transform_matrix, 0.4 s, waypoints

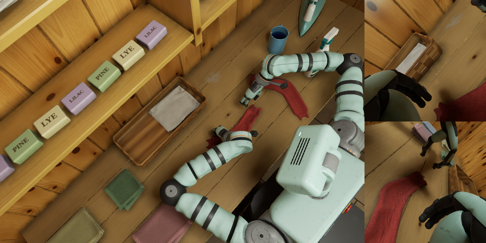R 465 -199 936, 0 0 -100, 23 97 0, 36, tips 13 15 104, 18 64 105, 3 64 105. L 441 9 936, 0 0 -100, -100 7 0, 36, tips 13 -15 104, 18 -64 105, 3 -64 105. Base. Camera 183 319 2059, 36 -20 -91, -70 -70 -12
right matrix: -0.973 0.232 0.002 0.465 0.232 0.973 0.003 -0.199 -0.001 0.004 -1.000 0.936; gripper: 0.036; thumb: 0.013 0.015 0.104; index: 0.018 0.064 0.105; middle: 0.003 0.064 0.105
left matrix: -0.069 -0.998 0.004 0.441 -0.998 0.069 0.003 0.009 -0.003 -0.004 -1.000 0.936; gripper: 0.036; thumb: 0.013 -0.015 0.104; index: 0.018 -0.064 0.105; middle: 0.003 -0.064 0.105
base: 0.000 0.000 0.000

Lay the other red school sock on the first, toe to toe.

right matrix: -0.973 0.232 0.002 0.466 0.232 0.973 0.003 -0.197 -0.001 0.004 -1.000 0.936; index: 0.018 0.063 0.105
left matrix: -0.059 -0.998 0.004 0.442 -0.998 0.059 0.002 0.011 -0.002 -0.004 -1.000 0.936; index: 0.018 -0.063 0.105
base: -0.021 -0.009 -0.075
